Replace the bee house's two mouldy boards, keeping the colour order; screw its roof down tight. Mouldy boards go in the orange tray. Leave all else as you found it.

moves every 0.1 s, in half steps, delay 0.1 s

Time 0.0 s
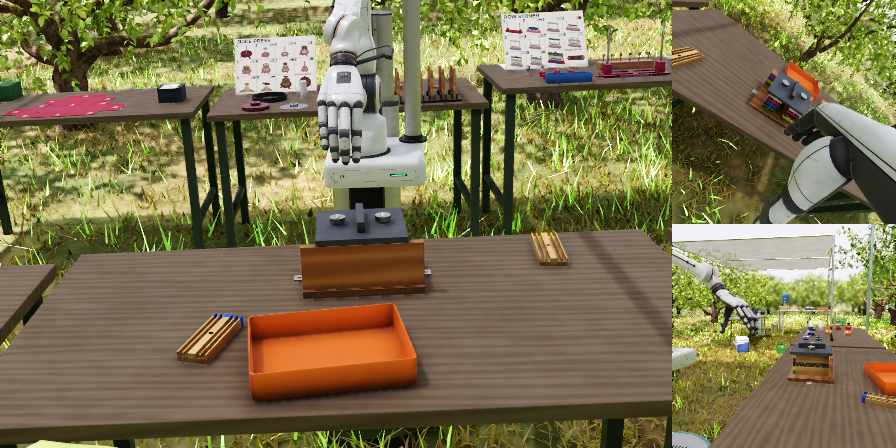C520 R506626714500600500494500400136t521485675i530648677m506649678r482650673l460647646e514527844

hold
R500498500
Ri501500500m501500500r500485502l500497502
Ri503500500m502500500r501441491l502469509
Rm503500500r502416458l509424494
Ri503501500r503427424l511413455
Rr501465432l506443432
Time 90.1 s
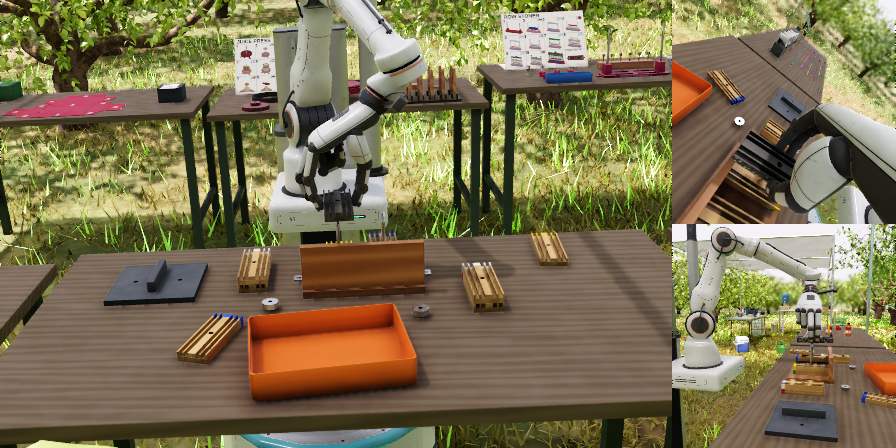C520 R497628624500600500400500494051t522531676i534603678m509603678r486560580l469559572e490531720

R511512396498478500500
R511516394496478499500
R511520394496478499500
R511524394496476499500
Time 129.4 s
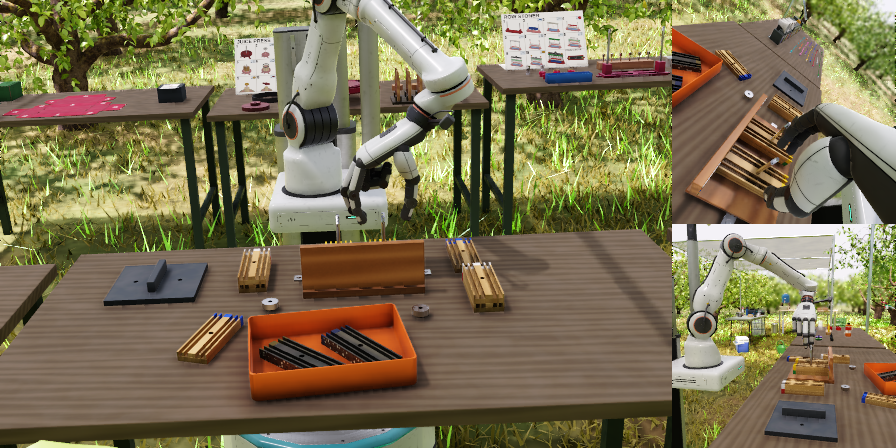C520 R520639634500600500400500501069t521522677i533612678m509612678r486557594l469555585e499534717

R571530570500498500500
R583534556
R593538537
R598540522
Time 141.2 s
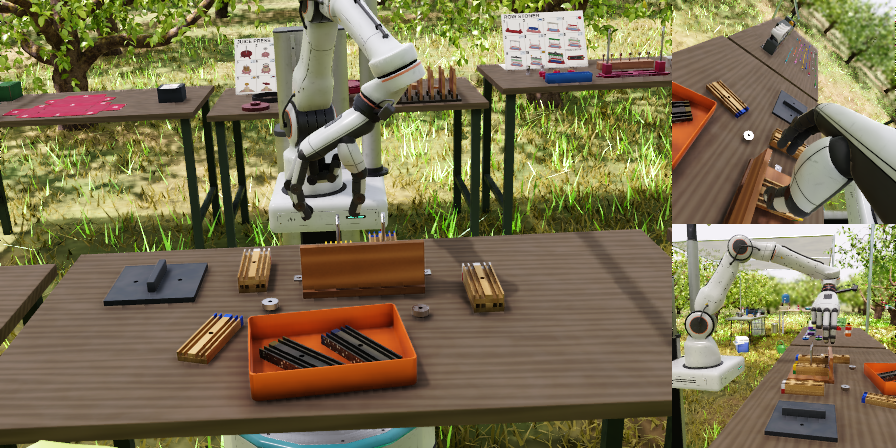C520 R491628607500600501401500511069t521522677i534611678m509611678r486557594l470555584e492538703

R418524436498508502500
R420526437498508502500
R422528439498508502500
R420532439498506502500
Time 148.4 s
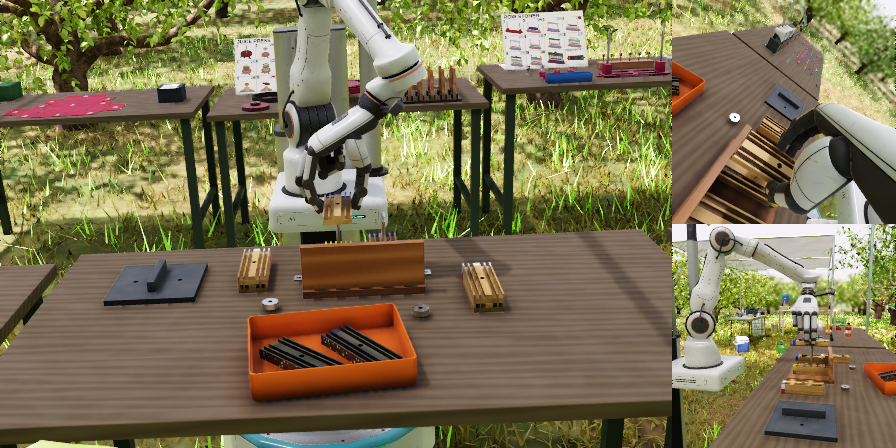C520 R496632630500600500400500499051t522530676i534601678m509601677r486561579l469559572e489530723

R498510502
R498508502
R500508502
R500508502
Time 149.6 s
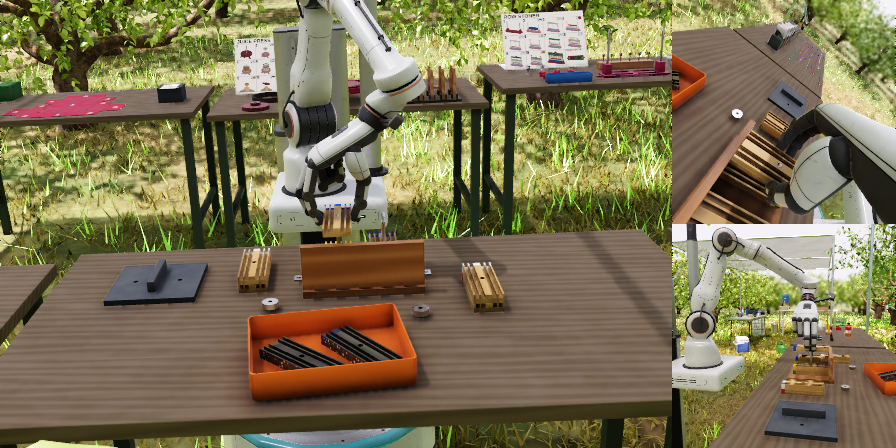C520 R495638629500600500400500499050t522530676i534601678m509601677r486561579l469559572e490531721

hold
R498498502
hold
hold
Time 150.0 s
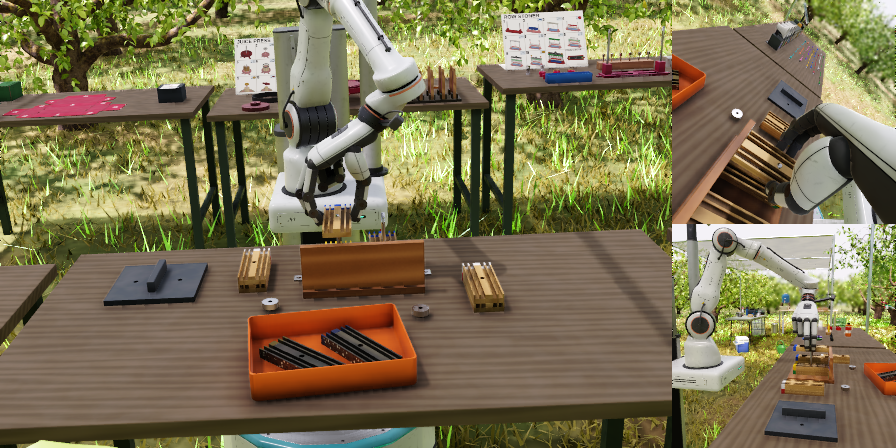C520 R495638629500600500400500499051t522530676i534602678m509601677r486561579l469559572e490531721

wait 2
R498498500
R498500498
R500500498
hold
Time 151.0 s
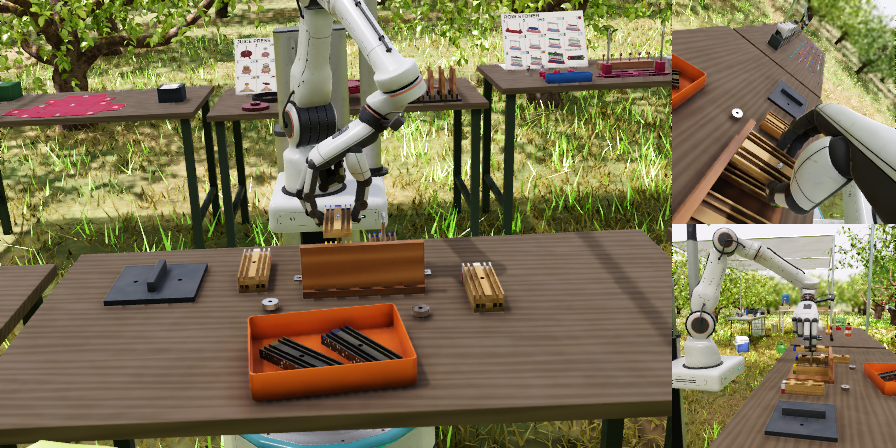C520 R496638629500600500400500499050t522530676i534602678m509602677r486561579l469559572e490531720

R495498503
R496500501
R496500499t500522496
hold
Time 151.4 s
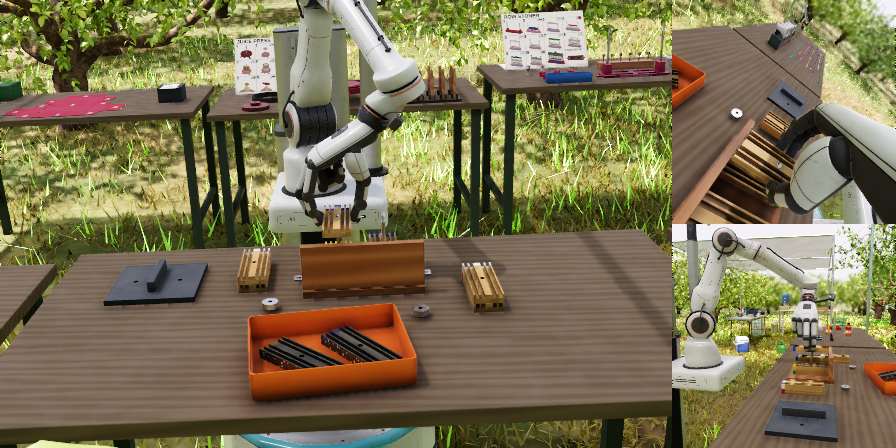C520 R495638630500600500400500499051t522530676i534602678m509601677r486561579l469559572e490531721

R498500500
R500504502
R499506504
R499506504
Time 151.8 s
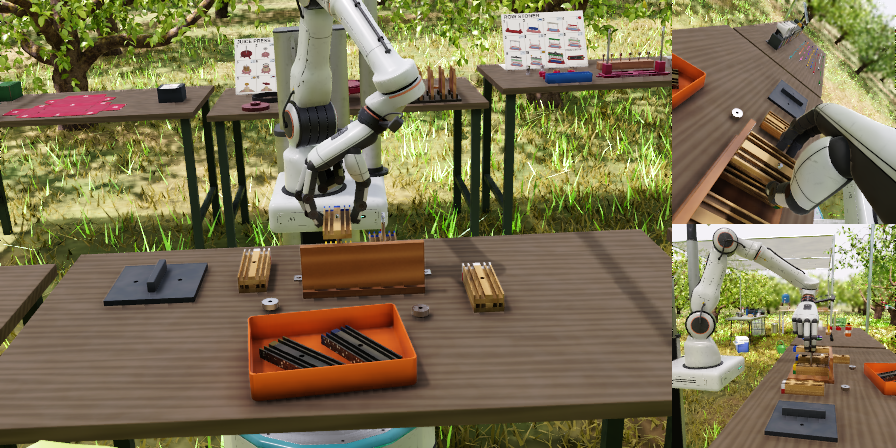C520 R495639629500600500400500499051t521530677i534601678m509601677r486561579l469559572e490531720

R499506504
R499508504
R499508504
R497508504
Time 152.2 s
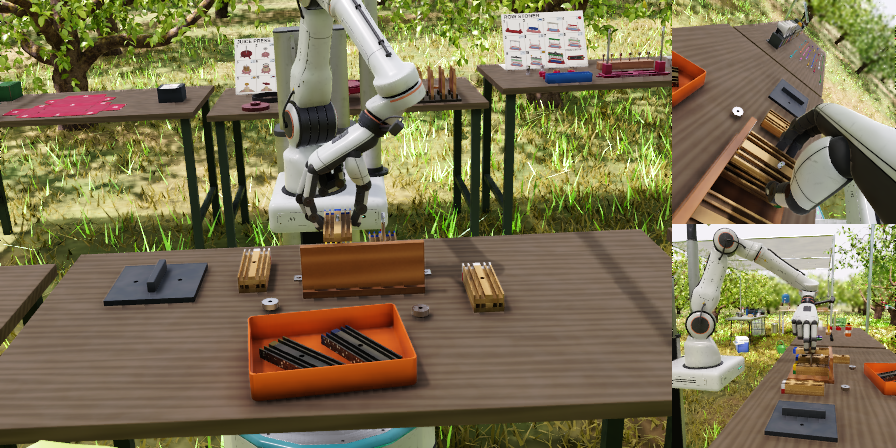C520 R495641630500600500400500499051t521530677i534601678m509601677r486561579l469559572e490531720

R497508504
R497508504
hold
R499500504
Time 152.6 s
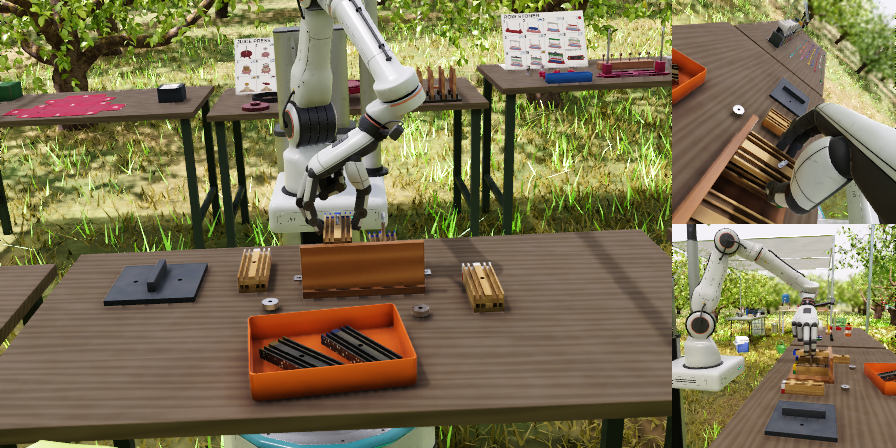C520 R495643630500600500400500499051t521530677i534601678m509601677r486561579l469559572e490531719

hold
hold
R500510502
R500522502
R498530502
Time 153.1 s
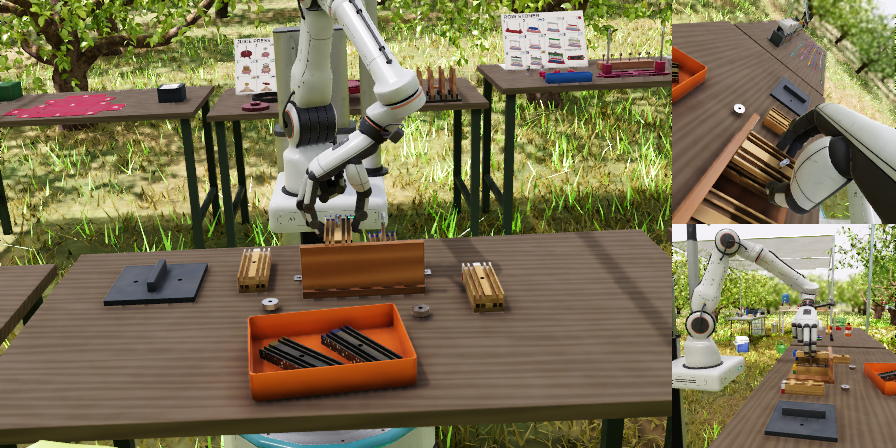C520 R495645630500600500400500499051t521530677i534601678m509601677r486561579l469559572e491531718

R498534502
R498530502
R500524502
R500516502
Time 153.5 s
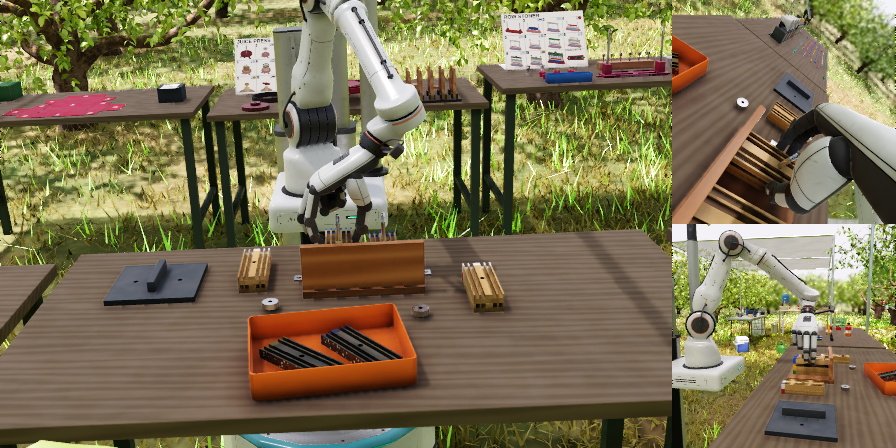C520 R495652630500600500400500499051t521530677i534601678m509601677r486561579l469559572e492533715

R498508502t501517497i499492499m500491498
R498504502t500506499i500497499m500497499
Rt500499500i500501500m500501500
Rt500499500i500501500m500501500
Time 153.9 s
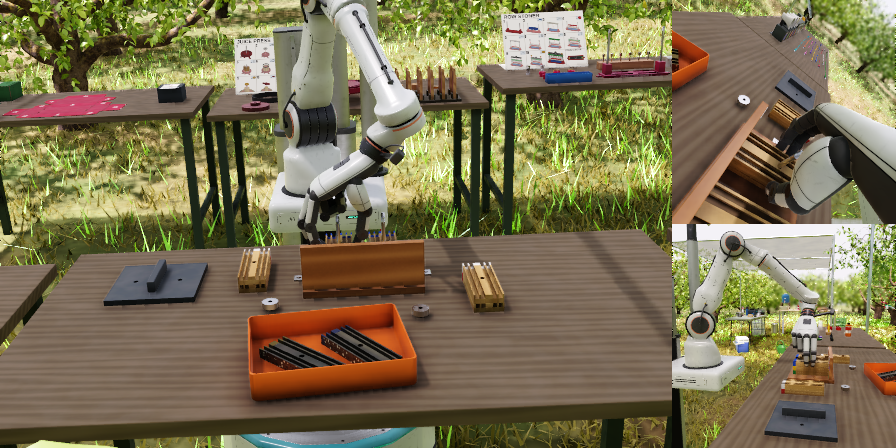C520 R495654630500600500400500499052t521529677i534602678m509602678r486561579l469559572e493533714

Rt500498500i500502500m500502500
Rt500498500i500502500m500502500
Rt500496500i500505500m500505500r500499502l500499502
Rr500496504
Rt500498500r500497509l501497507
Rr500499506l501499504
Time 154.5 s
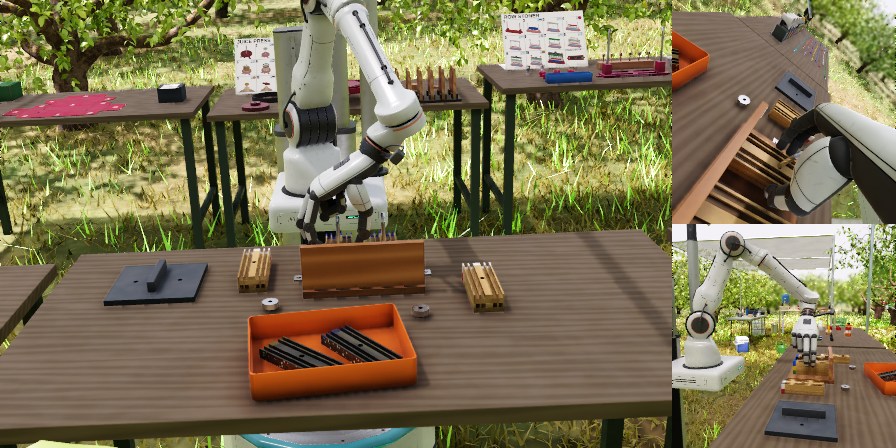C520 R495654630500600500400500499062t521524677i534607678m509607678r486559581l468558574e493533714

R498486502i500501500r500500504l501498508
R498472502r500500503
R500456502t500501500l501499506
R500446502r500500503
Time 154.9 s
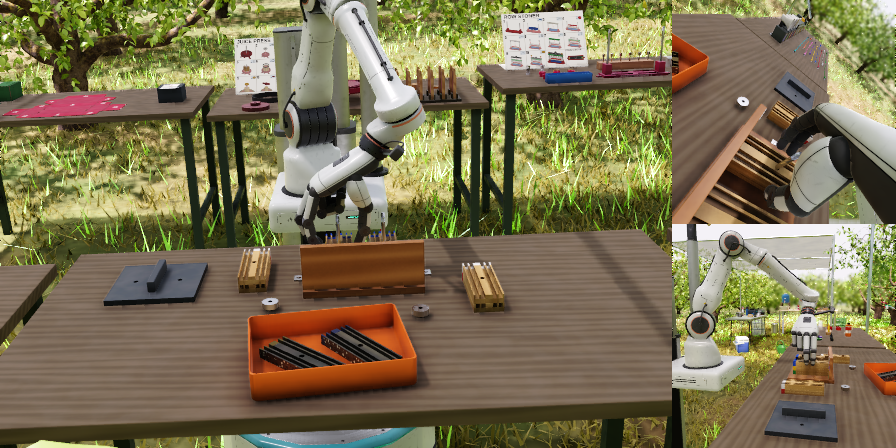C520 R495651630500600500400500499064t521524677i534608678m509608678r486557588l469556582e492533715

R498448502r500500503
R498454502r500500503
R500462500r500500503
R506466499t500498500i500501500m500502500
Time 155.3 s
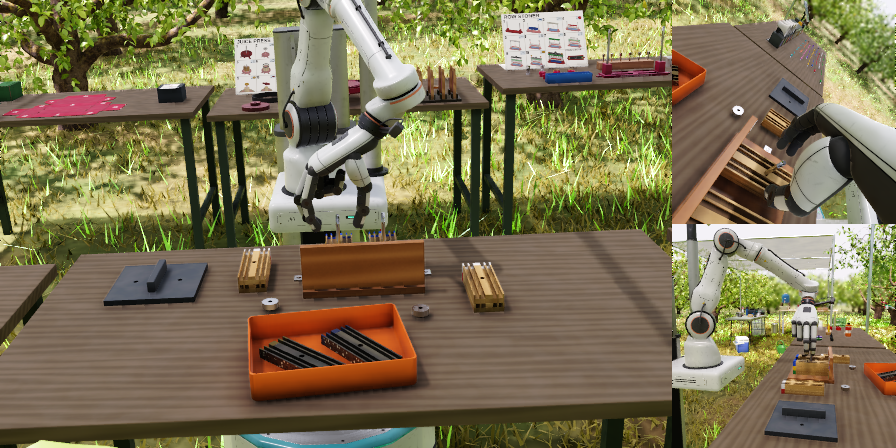C520 R495640630500600500400500499063t521524677i534609678m509608678r486557592l470556585e490531720

R526460491t500496500i500504500m500504500r500500501
R550452481
R574460471
R592476464
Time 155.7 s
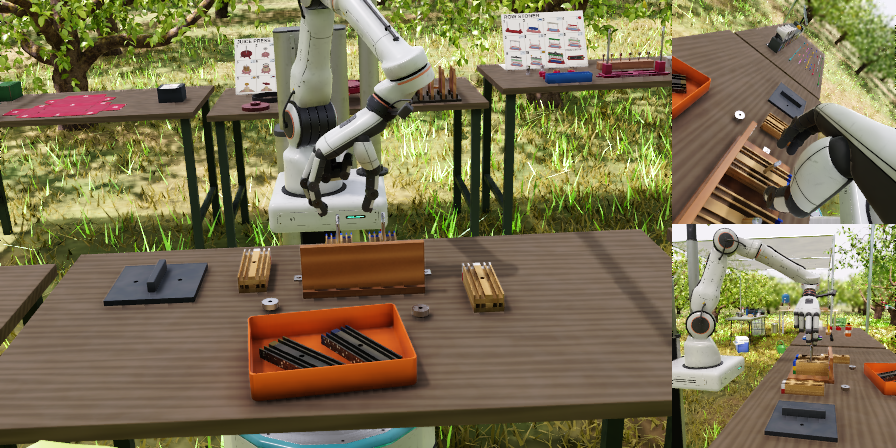C520 R501631627500600500400500499069t521521677i534612678m509612678r486557594l470556585e491531719

R601492461
R601502459
R601512459
R601520459
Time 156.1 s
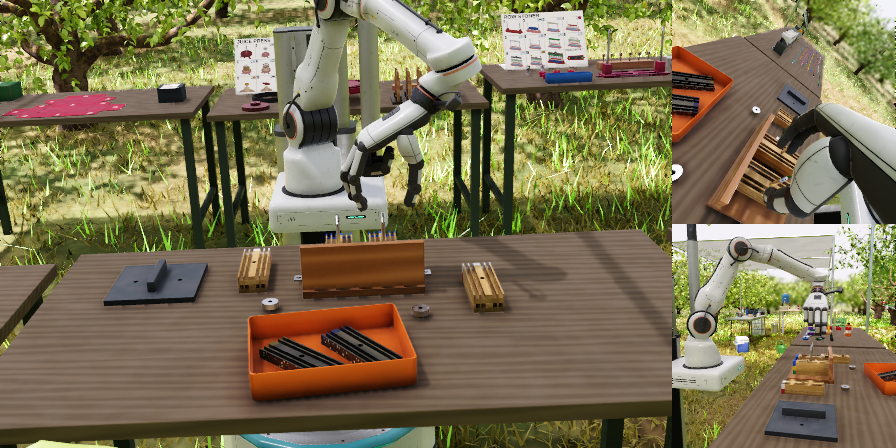C520 R523628619499600501400499500070t521521677i534612678m509612678r486557594l470556585e502538708

R599528461
R596534463
R594544462
R590552465
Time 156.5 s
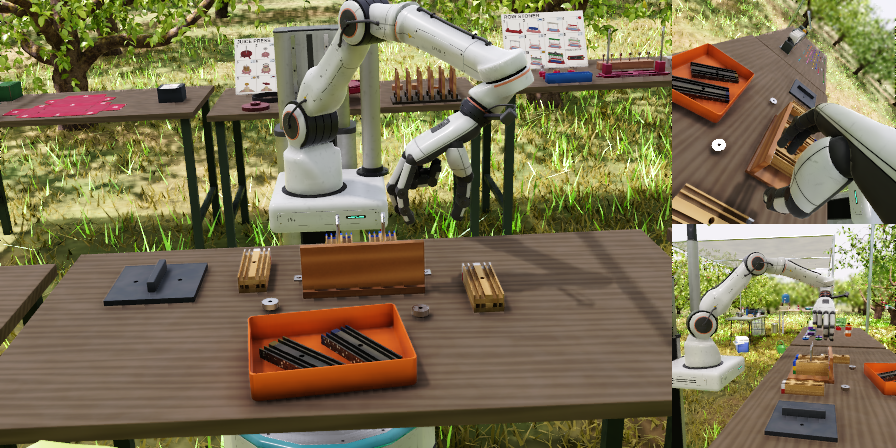C520 R545634610498600501400498500070t521521677i534612678m509612678r486557594l470556585e517552696

R577560469
R564570473
R540562483
R518544493
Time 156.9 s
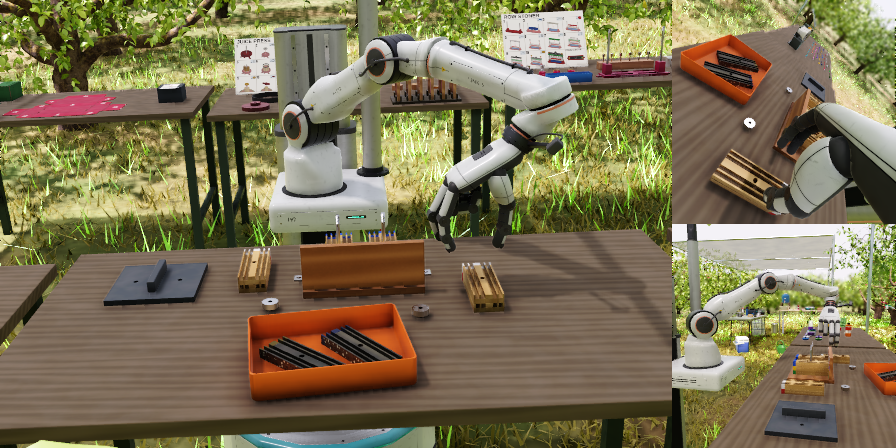C520 R561645604498600501400498500070t521521677i534612678m509612678r486557594l470556585e529572686

R506520499
R500506500
hold
R498498500
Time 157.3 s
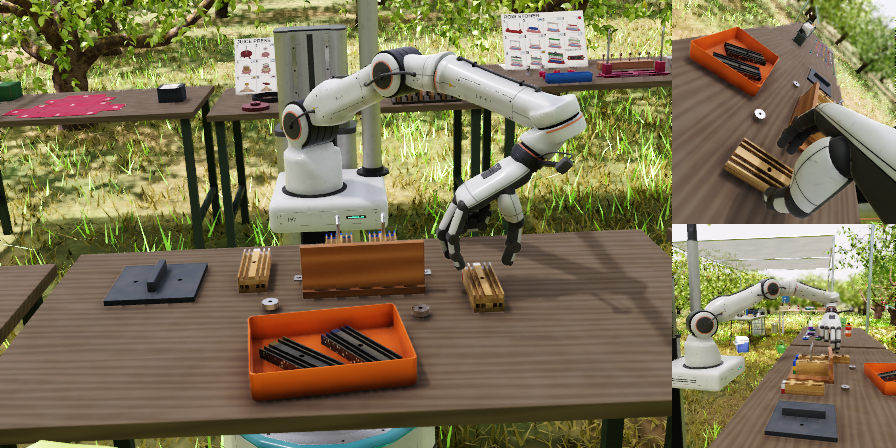C520 R565653602499600501400499499070t521521677i534612678m509612678r486557594l470556585e531577685

hold
Rt500503500i500498500m500499500
R497508504t501505500m500498500r500500499
R499520504t500502500i500499500m500499500r499500500
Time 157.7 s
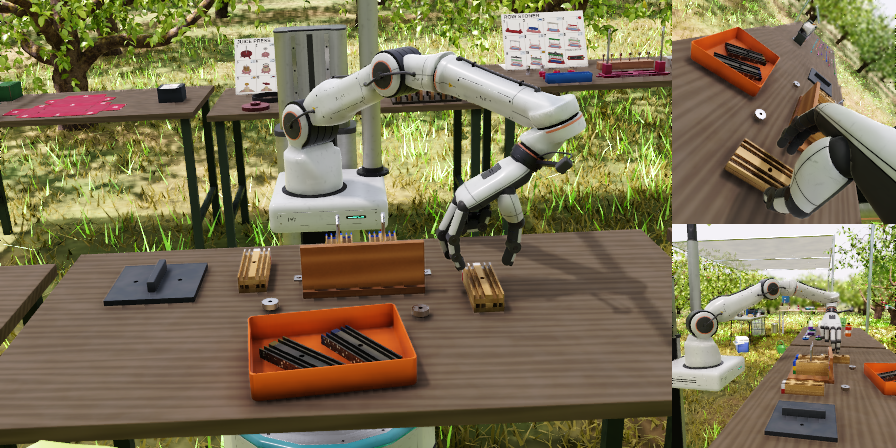C520 R565653602500600500400500499070t521521677i534612678m509612678r486557594l470556585e531577685

R500530502t500505500i500498500m500498500r500500499
R498536502498502500500t500499500i500499500r500500501
R497538504
R498536502
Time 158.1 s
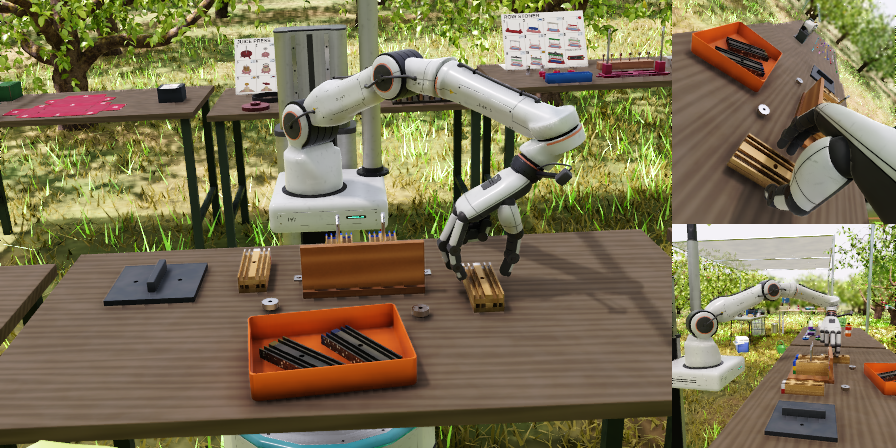C520 R565659602500600500400500499064t521525677i534610678m509610678r486557593l470556585e531578684

R500528502
R498518502t500501500i500498500m500499500
R498508502t500505500i500495500m500495500
Ri500495500
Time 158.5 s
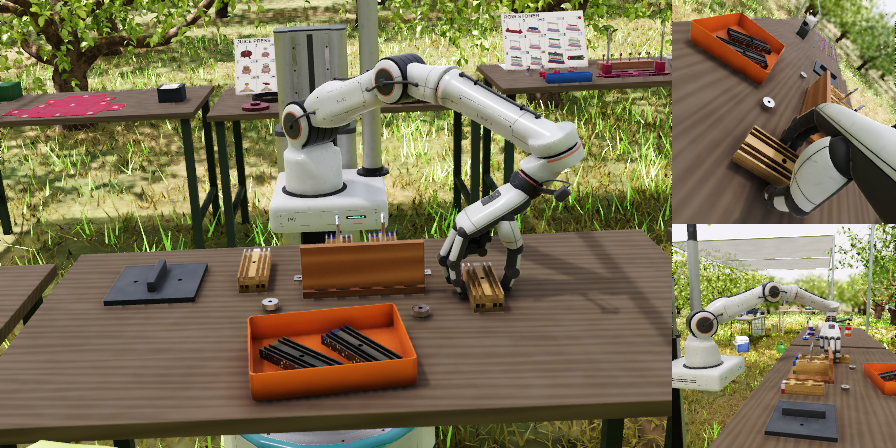C520 R565666602500600500400500500065t521523677i534610678m509609678r486557594l470556585e532580683

Rt500505500i500495500m500495500
Rt500504500i500495500m500501500
Rt500504500i500495500
Rt500502500i500499500m500499500r500500499
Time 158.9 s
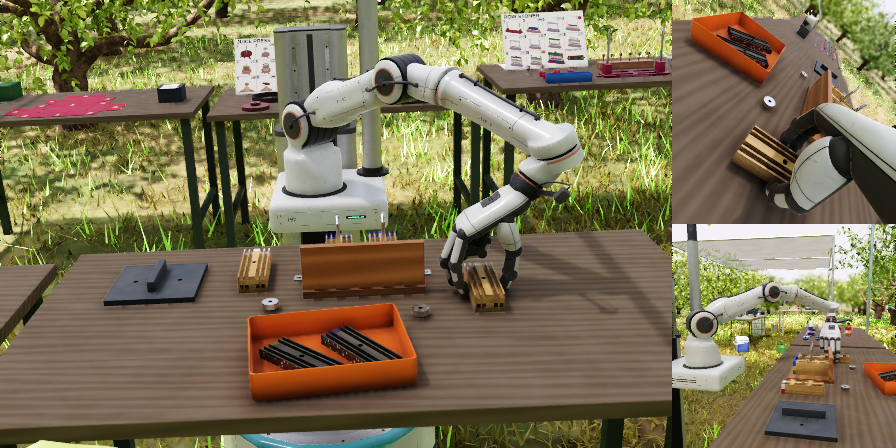C520 R565667602500600500400500500055t521529677i534604678m509605678r486557594l470556585e532580683

Rt501510498i499495499m500493499r500501497l500500497
Rt502519496i499491498m500489498r500500496l501500496
Rt502522495i499489498m500489497r500500496
Rt502523495i499487497m500489497r500500496l501501496
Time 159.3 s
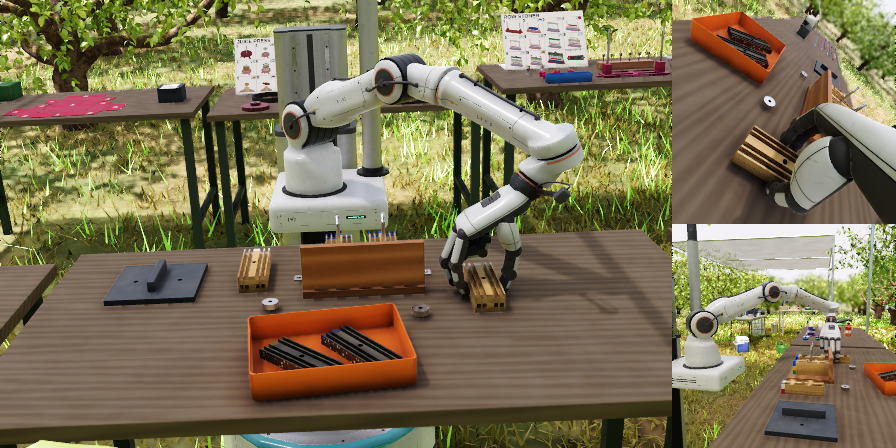C520 R565667602500600500400500500052t521530677i534603678m509604678r486557592l470556583e532580683

R498490502r500500496
R498478502r500500496l501501497
R498472502i498488498r500501496l500501497
R497472504
